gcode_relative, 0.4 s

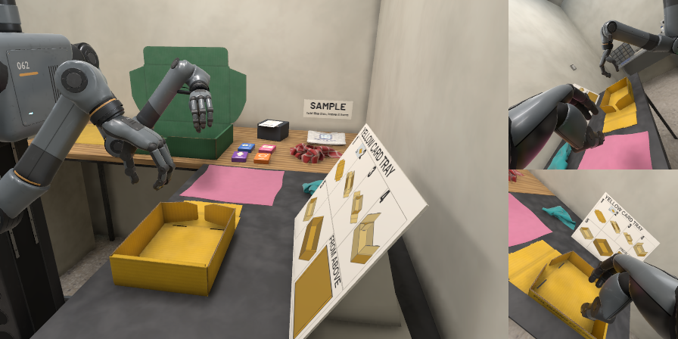R 478 -199 173, -1 0 -100, 100 5 -1, 41, tips 17 18 123, 26 76 125, 6 76 125, -15 76 121. L 468 192 190, 17 -44 -88, -33 82 -47, 33, tips 17 -22 123, 26 -71 125, 6 -72 124, -15 -72 120. Base. Camera 790 -821 444, -13 93 -35, 99 15 1

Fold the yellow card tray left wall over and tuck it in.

T1 G91 G1 X0.6 Y1.0 Z0.8 A0.0 B0.0 C0.0 S41.4
T2 G91 G1 X-0.3 Y0.5 Z-0.1 A0.0 B0.0 C0.0 S32.5
M100 (base) 0.0 0.0 -1.0
